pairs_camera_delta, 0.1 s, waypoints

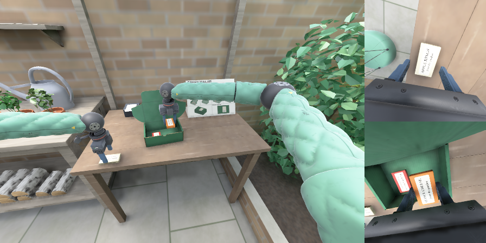R -79 4 811, -1 82 57, 97 -14 20, 52. L -397 174 678, -2 82 57, -17 -57 81, 76. Base. Head -9 34. Camera 1385, 0 -82 -57

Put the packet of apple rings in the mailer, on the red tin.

R: position x=+0 y=+8 z=+6 rotation rx=+0.2 ry=+0.3 rz=-0.2 grip=-2 | L: position x=+0 y=+2 z=+3 rotation rx=+0.0 ry=-0.1 rz=+0.1 | base forward=+0 left=+0 turn_left=+0.0 | head pan=+0.1 tilt=+0.0
